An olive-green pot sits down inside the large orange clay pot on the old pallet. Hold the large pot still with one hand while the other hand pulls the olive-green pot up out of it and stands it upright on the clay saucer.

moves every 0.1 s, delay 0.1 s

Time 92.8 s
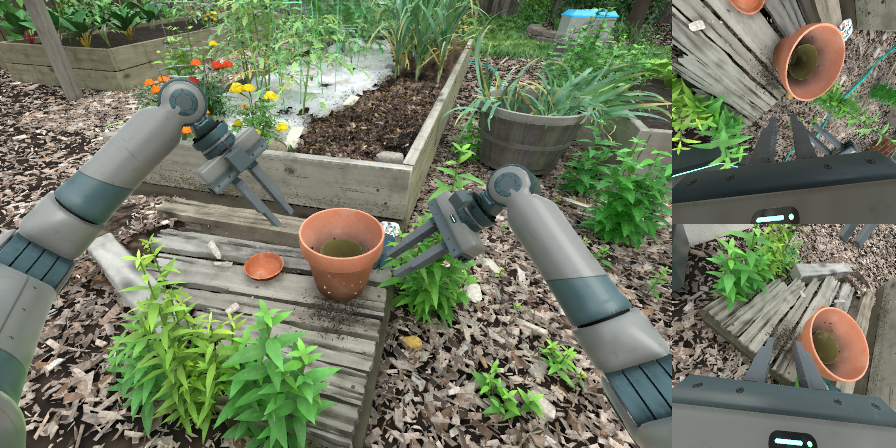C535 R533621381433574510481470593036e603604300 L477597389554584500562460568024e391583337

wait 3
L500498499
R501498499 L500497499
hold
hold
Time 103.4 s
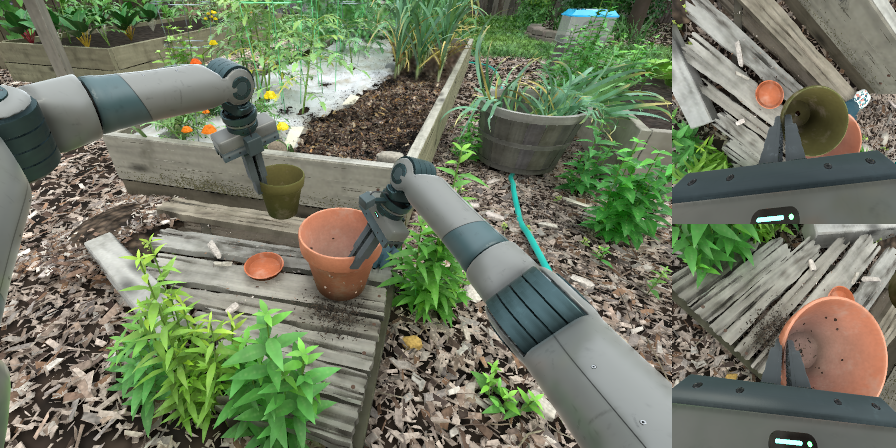C535 R513639400458591505466480592008e566583316 L456604428506597523580482557005e403536345

L464550508
L473554506
L480554504e494528500
L486551503e498525501
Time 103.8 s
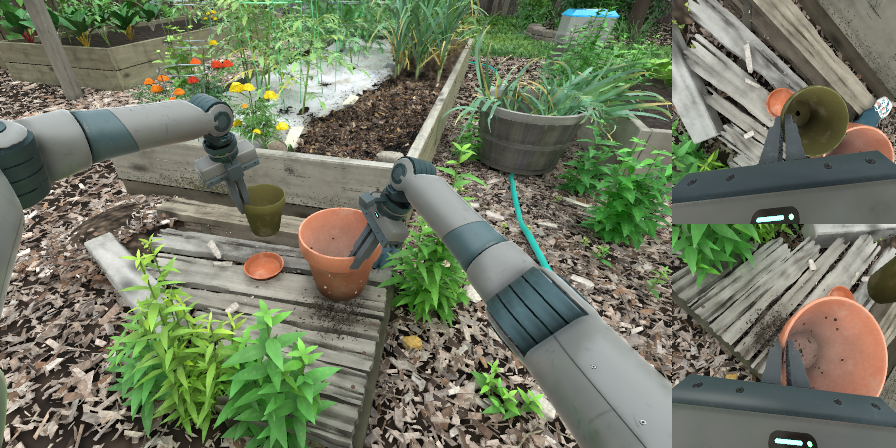C535 R513639400458591505466480592008e566583316 L444621431505597523580482558005e397545343

L491547501501500499500e500523502
L494542501e502521502
L495536500
L497526500
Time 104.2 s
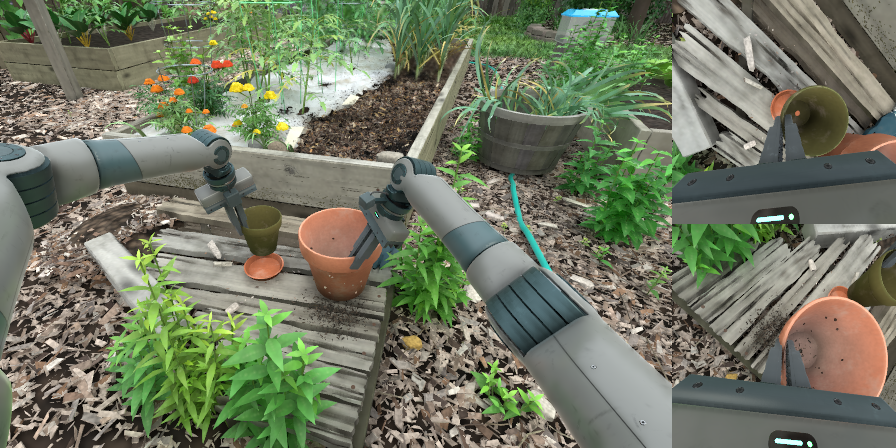C535 R513639400458591505466480592008e566583316 L440638432506597523580481558005e396553343

L499513500
hold
hold
hold
L498504500500500499500
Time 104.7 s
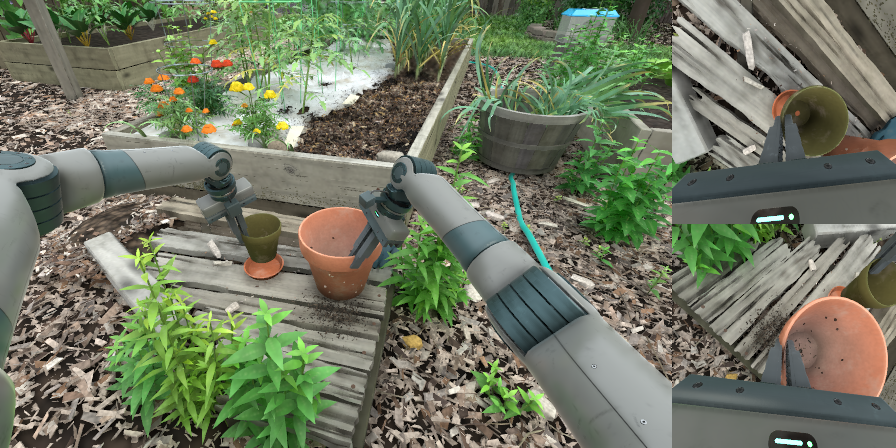C535 R513638400458591505466480592008e566583316 L440644432506597523580481557005e397556344

L497511501
L496516501
L498517500500500499500
L499515500
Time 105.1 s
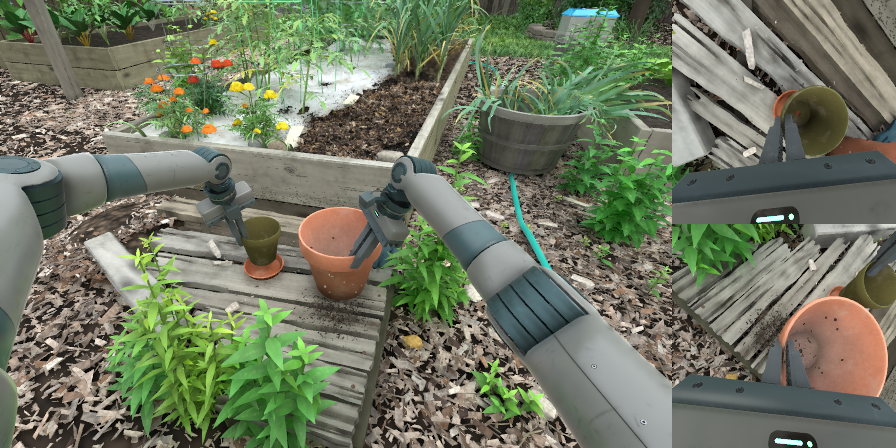C535 R513638400458591505466480592008e566583316 L439647432506597523580481558005e397558344

L499514499
L500512500
L500511499
L500510499
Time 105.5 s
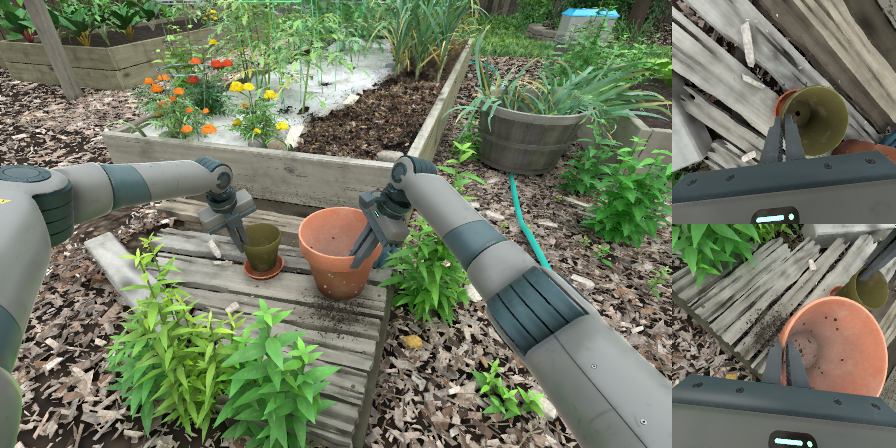C535 R513638400458591505466480592008e566583316 L438653433507597522579481558005e398561344

L500507500
L500503500501500499500
hold
hold
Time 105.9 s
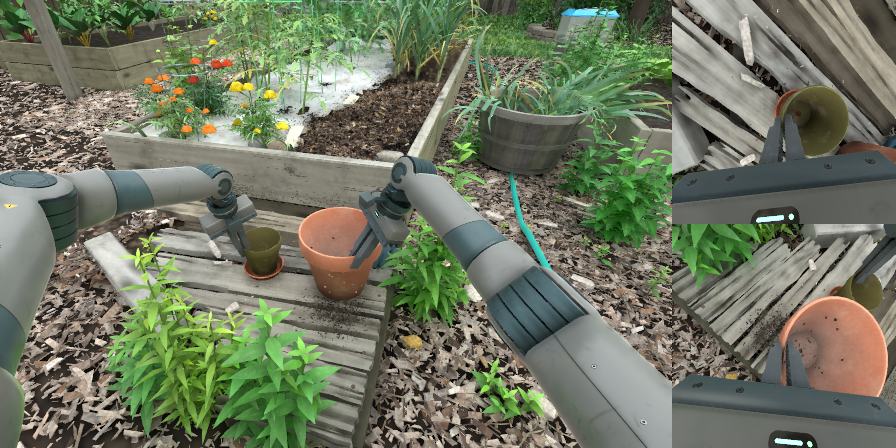C535 R513638400458591505466480592008e566583316 L438657433507597523579481558005e398563345

hold
R499499498501498500536 L500501499500500501539
hold
hold
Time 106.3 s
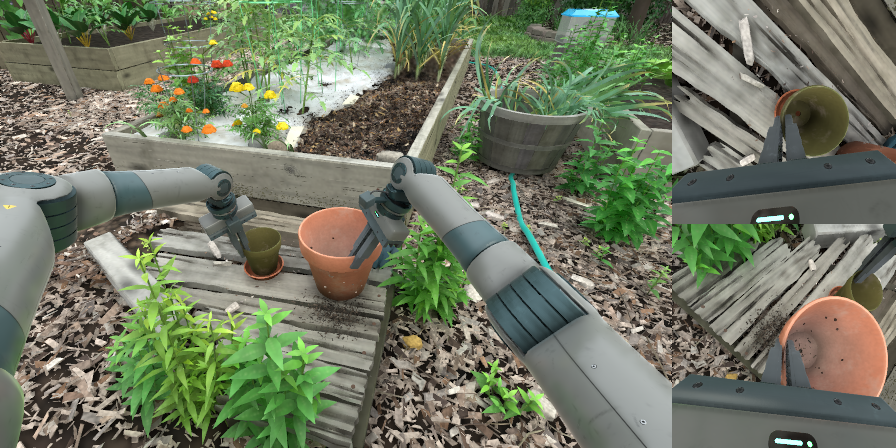C535 R512638400458591505466480592017e566583316 L438657433507597523579481558020e398564344

L500498500500500500500
R502493499 L500493499
R506485499 L500484496e497491499
R511473498 L499471493e491483496
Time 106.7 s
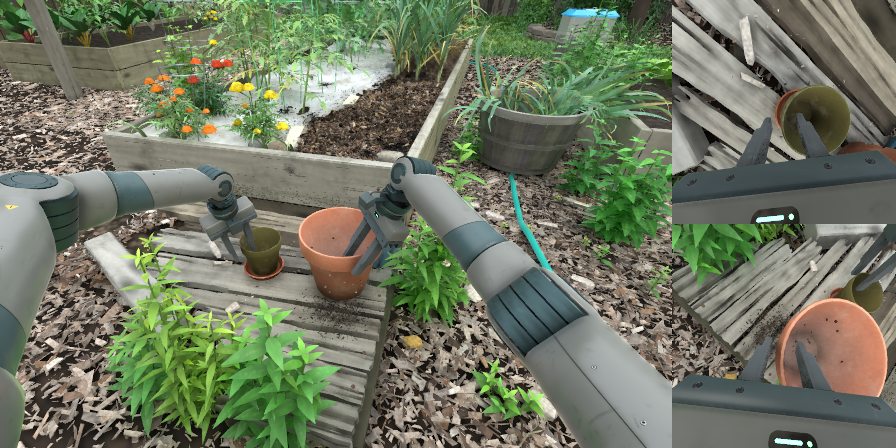C535 R512638400458591505465479591044e566583316 L438657433507597523579481558044e399564345

R517462497 L497459491
R520456497 L497452489
R522453497 L497450488
R520456497 L497452488
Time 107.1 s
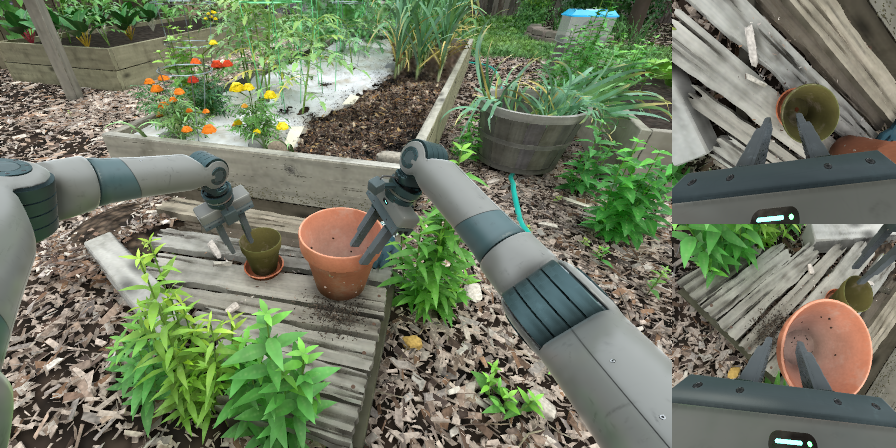C535 R517628400458591505465479591044e572580317 L438646430507597523579481558044e394557342

R518460497e514478502 L497457490
R513470497 L498467492
R508481498 L499481495
hold
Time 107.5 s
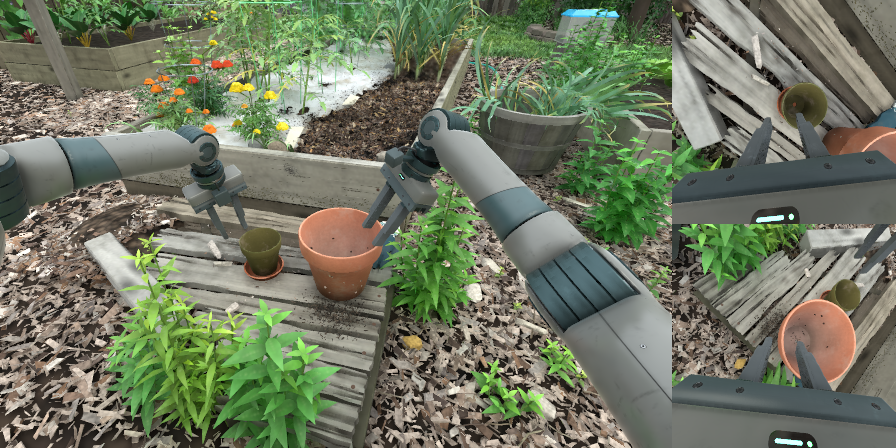C535 R523614399458591505465479591044e577573317 L437632427507597523579481558044e389551339

L500498499
hold
hold
hold
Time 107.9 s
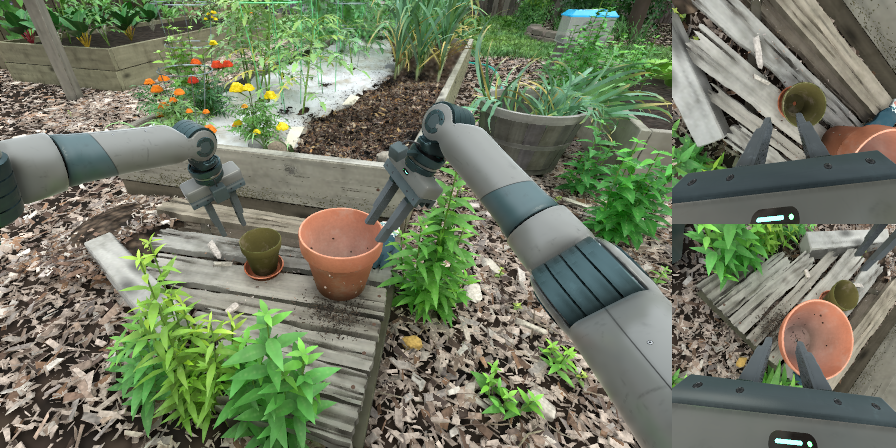C535 R524613399458591505464479591044e578572317 L436630426507597523579481558044e388550339

hold
hold
R500499499
hold
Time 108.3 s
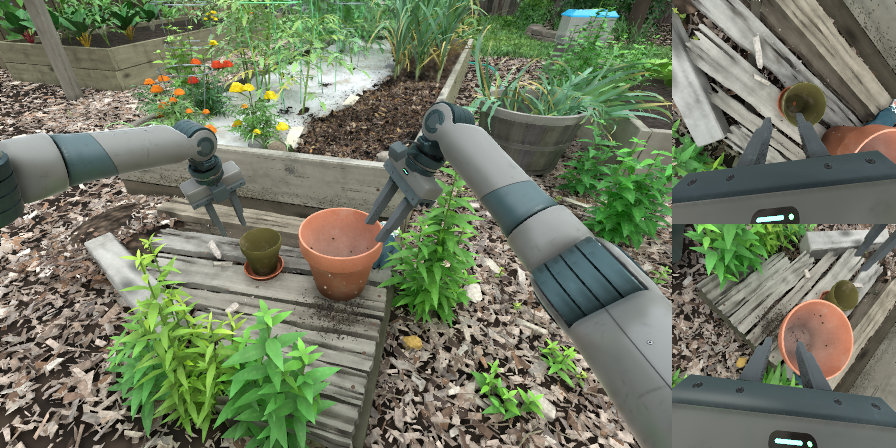C535 R524613399458591505464479591044e578572317 L436630426507597523579481558044e388550339

hold
hold
hold
hold
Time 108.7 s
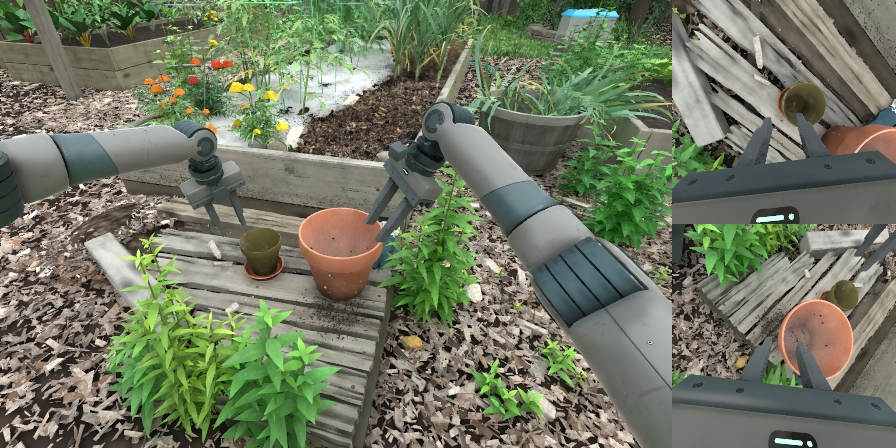C535 R524613399458591505464479591044e578572317 L436630426507597523579481558044e388550339

done
